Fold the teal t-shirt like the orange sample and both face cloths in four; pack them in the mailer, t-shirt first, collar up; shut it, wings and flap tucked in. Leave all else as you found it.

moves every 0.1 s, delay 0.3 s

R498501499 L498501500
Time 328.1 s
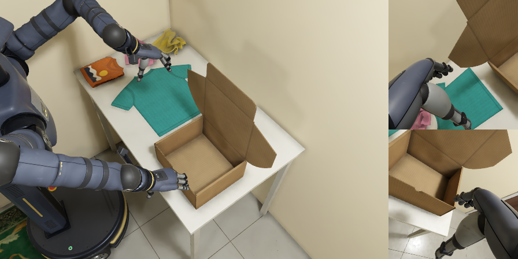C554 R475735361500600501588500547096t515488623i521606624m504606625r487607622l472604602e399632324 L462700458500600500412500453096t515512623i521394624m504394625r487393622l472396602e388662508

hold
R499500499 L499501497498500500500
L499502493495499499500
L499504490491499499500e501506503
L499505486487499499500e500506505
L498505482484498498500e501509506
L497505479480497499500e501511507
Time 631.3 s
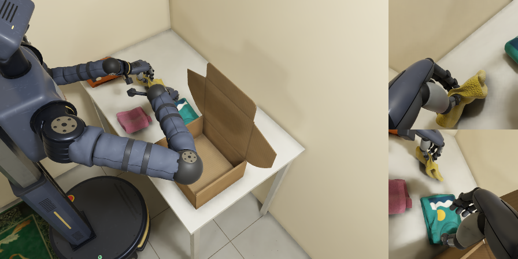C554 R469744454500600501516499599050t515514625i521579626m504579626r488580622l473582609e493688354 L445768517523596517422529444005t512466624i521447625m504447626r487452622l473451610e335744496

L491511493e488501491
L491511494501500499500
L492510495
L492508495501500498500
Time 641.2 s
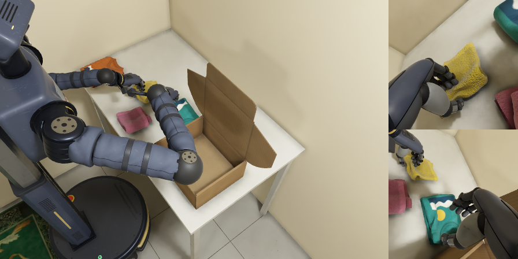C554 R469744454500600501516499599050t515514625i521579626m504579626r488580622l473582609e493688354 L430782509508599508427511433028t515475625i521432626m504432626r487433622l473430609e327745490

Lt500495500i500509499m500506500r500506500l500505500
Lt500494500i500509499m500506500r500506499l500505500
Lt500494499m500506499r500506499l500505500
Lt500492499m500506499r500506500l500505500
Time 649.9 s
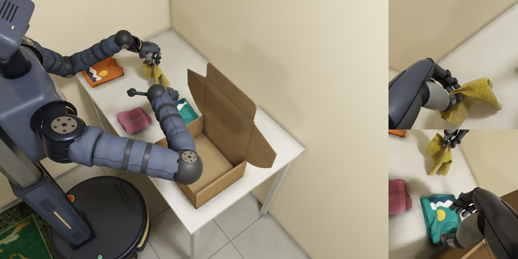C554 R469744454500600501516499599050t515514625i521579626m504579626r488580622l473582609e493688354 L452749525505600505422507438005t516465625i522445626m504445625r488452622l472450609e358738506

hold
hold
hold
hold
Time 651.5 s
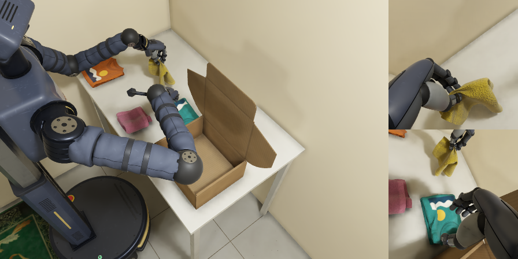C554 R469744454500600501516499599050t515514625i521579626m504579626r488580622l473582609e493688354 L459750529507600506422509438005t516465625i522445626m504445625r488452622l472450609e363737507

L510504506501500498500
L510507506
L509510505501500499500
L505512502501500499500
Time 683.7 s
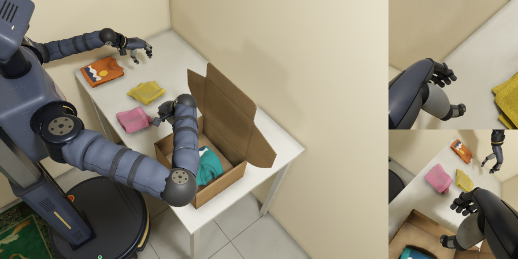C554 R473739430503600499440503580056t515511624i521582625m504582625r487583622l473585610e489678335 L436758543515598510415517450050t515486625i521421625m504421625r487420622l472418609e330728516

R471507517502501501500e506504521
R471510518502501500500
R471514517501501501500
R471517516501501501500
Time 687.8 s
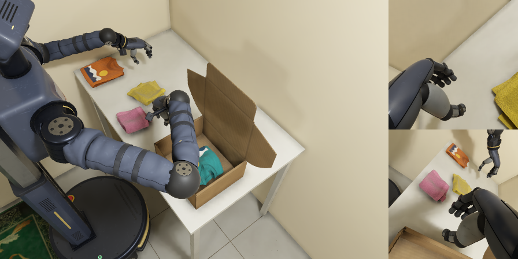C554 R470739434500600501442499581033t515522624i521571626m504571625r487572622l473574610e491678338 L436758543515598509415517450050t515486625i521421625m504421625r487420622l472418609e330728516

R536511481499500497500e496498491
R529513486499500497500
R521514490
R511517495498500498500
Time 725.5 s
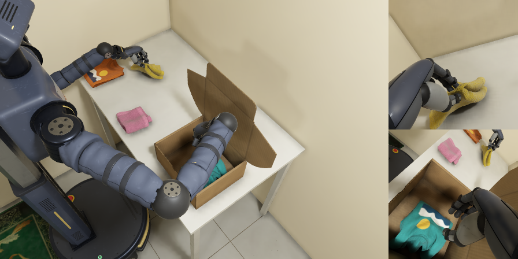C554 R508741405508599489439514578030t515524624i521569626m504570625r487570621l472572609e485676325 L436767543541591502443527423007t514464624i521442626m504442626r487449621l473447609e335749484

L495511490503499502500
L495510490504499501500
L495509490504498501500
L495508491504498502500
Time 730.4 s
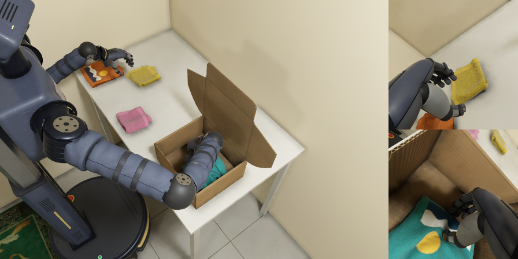C554 R502779414513599490439516578036t515521624i521572626m504572625r487573621l472575609e488690337 L416758526515598510429517432050t515486624i521420625m504421625r487420621l473418609e322747481

R500505500
hold
hold
R501501499t500504500i500496500m500496500r500497500l500496500
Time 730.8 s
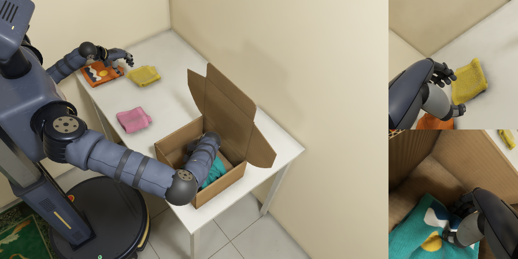C554 R502783414516598486440521577036t515521624i521572626m504572625r487573621l472575609e489690340 L416758526515598510429518432050t515486624i521420625m504421625r487420621l473418609e322747481

R501502499t500506500i500495500m500495500r500495500l500495500
R501502498i500494500m500495500l500495500
R501501498t500505500i500494500m500495500r500495500l500495500
R502500497t500505500i500494500m500495500r500495500l500495500
R502500498t500505500i500494500m500494500l500495500
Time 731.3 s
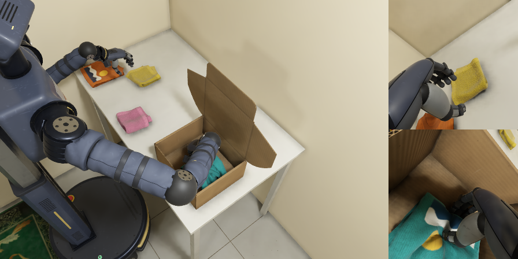C554 R502783414516598486440520577031t515523625i521569626m504570626r487570621l472571609e489691340 L416758526515598510429518432050t515486624i521420625m504421625r487420621l473418609e322747481

R502500498t500506500i500494500m500494500r500495500l500495500
Rt500506500i500494500m500494500r500495500l500495500
R501500498t500506500i500494500m500494500r500495500l500495500
Rt500507499i500493499m500494499r500495500l500495500
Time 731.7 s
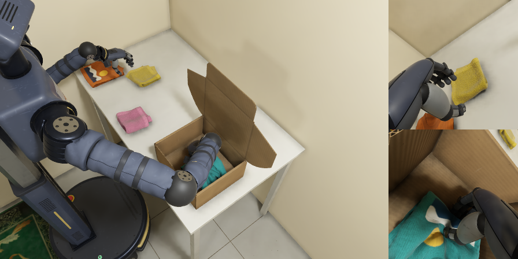C554 R503783413516598486440521577022t515527625i521564626m504565626r487565621l472566609e489691339 L416758526515598510429518432050t515486624i521420625m504421625r487420621l473418609e322747481

R501501499t500508499i500493499m500494499r500495500l500495500
Rt500508499i500493499m500494499r500495500l501495500
Rt500505499i500494499m500495500r500495500l501494500
Rt500502499i500493499m500494500r500495500l500495500
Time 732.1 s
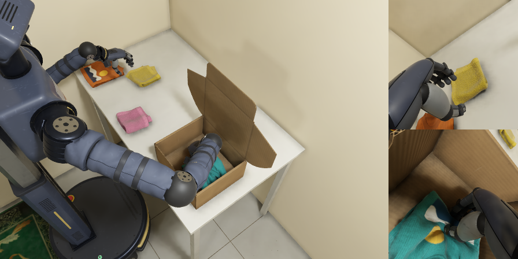C554 R503783412516598486440521577009t515532625i521556626m504557626r487559622l472559609e489690339 L416758526515598510429518432050t515486624i521420625m504421625r487420621l473418609e322747481

Ri500493498m500494499r500495500l500495500
Rt500508498i499496499m500498499r500494500l500496500
Rt501517495i499494497m500497497
Rt502525492i498490496m500496497
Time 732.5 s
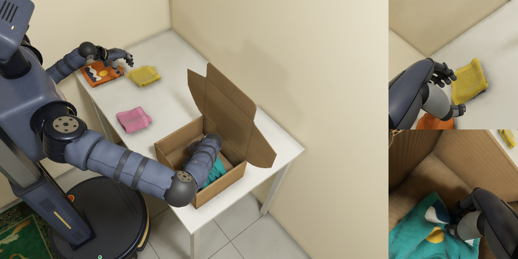C554 R504783412516598486440520577004t515534625i521553626m504553626r487554622l473554609e489690339 L416758526515598510429518432050t515486624i521420625m504421625r487420621l473418609e322747481

Rt502526491i499488495m501494497
Rm501494497
R500498499
R500493499500500501500t502523491
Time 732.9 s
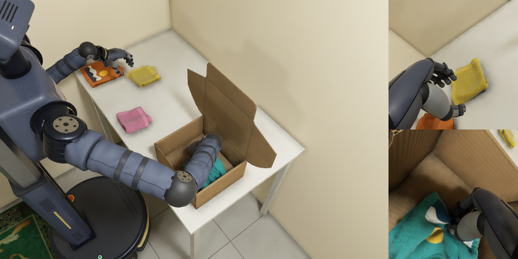C554 R504783412516598486440521577002t515535625i521552626m504552626r487548622l472549609e489690339 L416758526515598510429518432050t515486624i521420625m504421625r487420621l473418609e322747481

R500488498501500501500
R500484498502500501500
R500482498502500501500
R500482498501500502500
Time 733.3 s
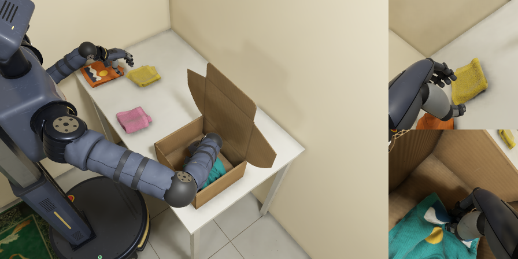C554 R504782412516598486440520577000t515537625i523552626m504552626r487548622l472549609e489690338 L416758526515598510429518432050t515486624i521420625m504421625r487420621l473418609e322747481

R501481498501500502500
R502480498502500501500
R501479498502500501500e498490492
R501478497502500502500e499489494
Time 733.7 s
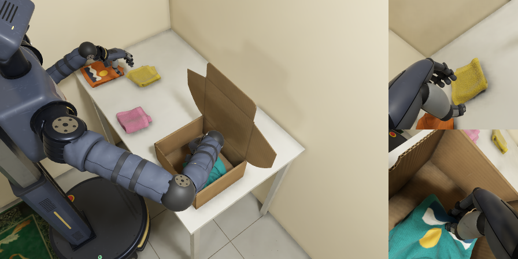C554 R503775411514598489440518578000t515537625i523552626m504552626r487547622l472549609e488687335 L416758526515598510429518432050t515486624i521420625m504421625r487420621l473418609e322747481

R502478496
R503477495501500501500
R503476495502500501500
R502475495502500502500
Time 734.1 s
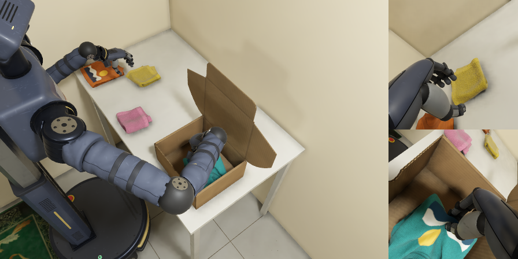C554 R504766410512599491439514578000t515537625i523552626m504552626r487547622l472549609e487683331 L416758526515598510429518432050t515486624i521420625m504421625r487420621l473418609e322747481

R502475495501500502500
R502474496501500502500
R502473498502500501500
R501472499502500501500
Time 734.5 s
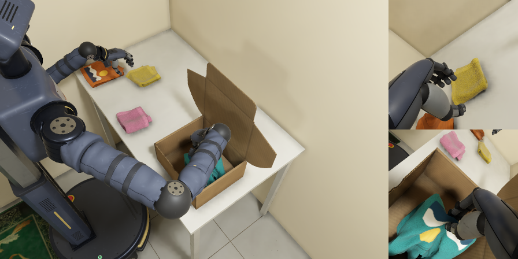C554 R505755408510599494439511579000t515537625i523552626m504552626r487547622l472549609e485680327 L416758526515598510429518432050t515486624i521420625m504421625r487420621l473418609e322747481

R501471499502501501500
R500470499501502502500
R499468500501502502500
R498468501501502501500e498489495
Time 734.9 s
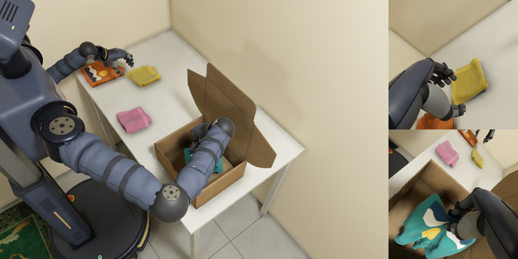C554 R506743407508600497439507579000t515537625i523552626m504552626r487547622l472549609e484677324 L416758526515598510429517432050t515486624i521420625m504421625r487420621l473418609e322747481

R498467501502502501500
R498467501
R497469502501502501500
R497470502501502502500
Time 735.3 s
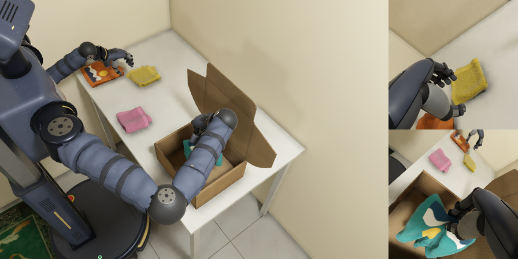C554 R505729407506600499441504581000t515537625i523552626m504552626r487547622l472549609e482674321 L417758526515598510429518432050t515486624i521420625m504421625r487420621l473418609e322747481

R497472502501503502500
R496474503501505501500
R494476506501507501500
R491476510500510501500
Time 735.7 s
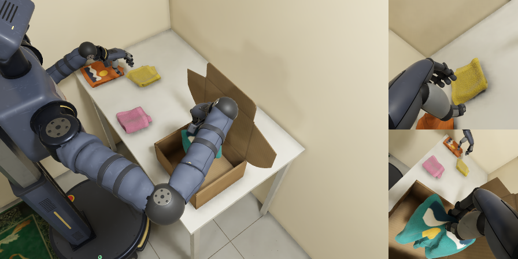C554 R504717407504600500443502582000t515537625i523552626m504552626r487547622l472549609e482671321 L416758526515598510429518432050t515486624i521420625m504421625r487420621l473418609e322747481

R488476514500512501500
R485477517500512501500
R483479519500511501500
R482482522500511501500e504490507
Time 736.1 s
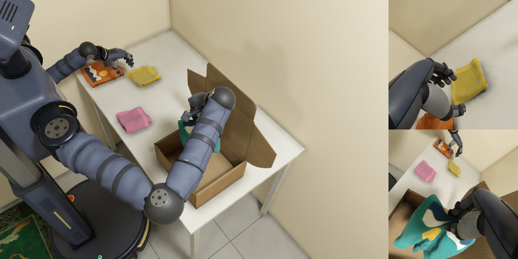C554 R502705410502600501452500588000t515538625i523552626m504552626r487547622l472549609e481669320 L416758526515598510429518432050t515486624i521420625m504421625r487420621l473418609e322747481

R482486523500512501500e505489510
R483490522500512501500e505491510
R483494522500512501500
R483497522500512501500
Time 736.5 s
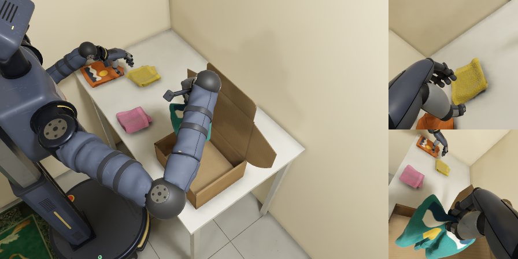C554 R496696417501600501466500594000t515538625i523552626m504552626r487547622l472549609e483666323 L416758526515598510429518432050t515486624i521420625m504421625r487420621l473418609e322747481

R482500522500511500500
R481501523500511500500
R481501524500512500500
R481501524500512500500
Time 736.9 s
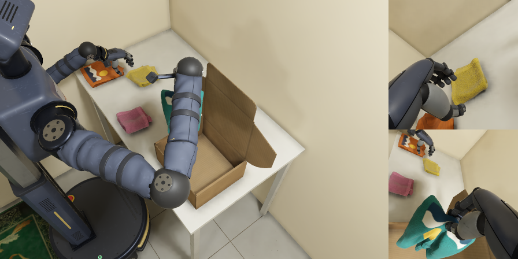C554 R487693428500600500486500599000t515538624i523552626m504552626r487547622l472549609e485662328 L416758526515598510429518432050t515486624i521420625m504421625r487420621l473418609e322747481

R481502525501511500500e507487524
R481502525501511500500
R482502524500511500500
R483502524500511500500
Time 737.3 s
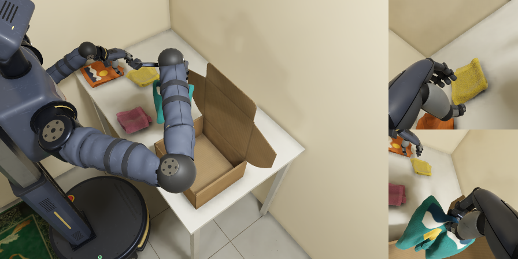C554 R479693438500600500503500600000t515538624i523552626m504552626r487547622l472549609e489659336 L416758526515598510429518432050t515486624i521420625m504421625r487420621l473418609e322747481

R484502524500511500500
R485502524500511500500
R486503523500510500500
R488504522501510500500e500490530
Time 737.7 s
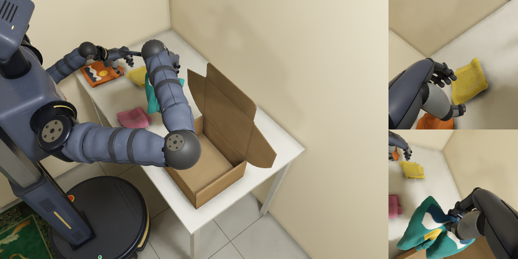C554 R472694448500600500517500598000t515538624i523552626m504552626r487547622l472549609e492653348 L416758526515598510429518432050t515486624i521420625m504421625r487420621l473418609e322747481

R490505521501510500500e498490530
R492506520500509500500
R493508520500508500500
R494510520500508500500
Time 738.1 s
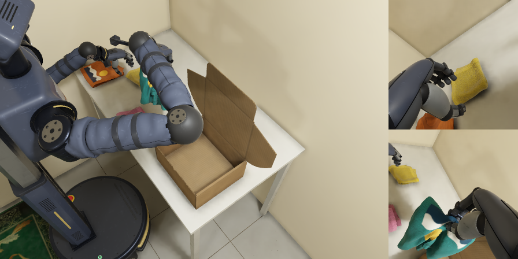C554 R465696459500600500534500594000t514538624i523552626m504552626r487547622l472549609e492649363 L416758526515598510429517432050t515486624i521420625m504421625r487420621l473418609e322747481

R494511520500508500500
R495512519500507500500
R497513518500507500500
R498513518500507500500
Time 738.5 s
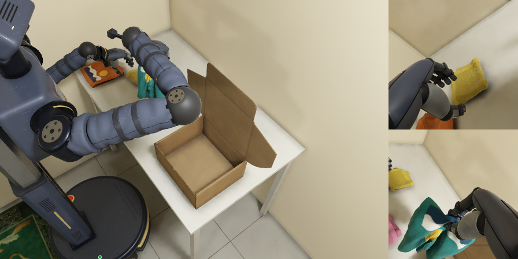C554 R462699467500600500545500589000t514538624i523552626m504552626r487547622l472549609e491647376 L416758526515598510429518432050t515486624i521420625m504421625r487420621l473418609e322747481

R498513517500507500500
R498513516501506500500
R499513515501506500500e494502519
R500512515500506500500
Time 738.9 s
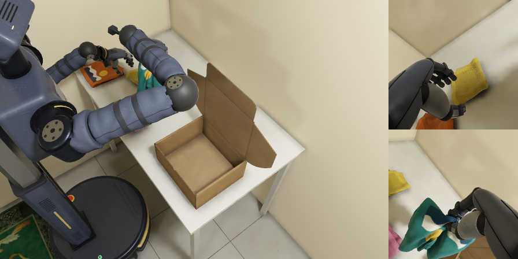C554 R460705476500600500556500583000t514539624i523552626m504552626r487547622l472549609e490649387 L416758526515598510429518432050t515486624i521420625m504421625r487420621l473418609e322747481

R500511514500505500500
R500511513500505500500
R500508510500504499500
hold
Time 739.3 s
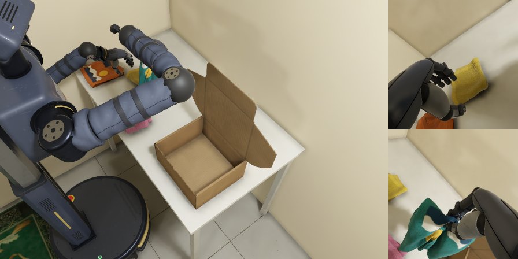C554 R460710483500600500563500578000t514539624i523552626m504552626r487547622l472549609e487650396 L416758526515598510429518432050t515486624i521420625m504421625r487420621l473418609e322747481

hold
R500500499
hold
hold
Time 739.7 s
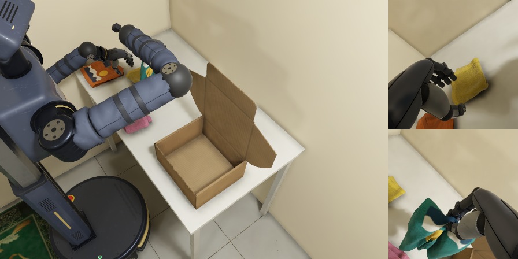C554 R460714488501600500567500574000t514539624i523552626m504552626r487547622l472549609e486652401 L416758526515598510429517432050t515486624i521420625m504421625r487420621l473418609e322747481

hold
L499500493500500501500
L499500485500501501500
L499500479499501502500
